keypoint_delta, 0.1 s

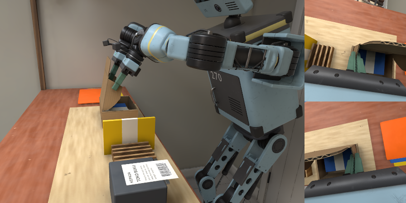R -188 207 1047, -41 90 -12, -30 -1 95, 2. L -138 207 856, -54 83 -13, -23 1 97, 2. Base. Camera 385, 1 29 96, 100 -3 0

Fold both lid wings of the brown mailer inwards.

R531519502463481501470483494 L524521517476478476478479486 B500500500
